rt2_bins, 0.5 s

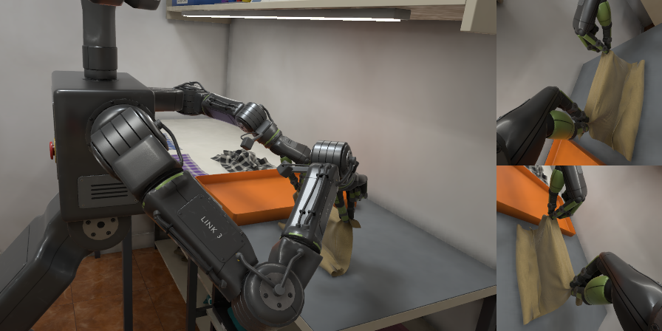R 521 -189 936, 33 -1 -94, 66 72 22, 0, tips 14 40 125, 24 50 126, 4 49 126, -10 43 56, -22 42 51. L 521 6 935, 32 1 -95, -68 70 -22, 0, tips 15 -37 126, 24 -48 125, 8 -49 126, -10 -43 56, -22 -42 51. Base. Camera -67 -891 1318, 41 86 -30, 91 -41 7

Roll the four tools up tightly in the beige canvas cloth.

0 101 127 122 129 116 129 255 128 128 128 128 128 128 128 128 128 128 128 128 128 128 128 100 128 122 128 114 128 255 128 128 128 128 128 128 128 128 128 128 128 128 128 128 128 128 128 128
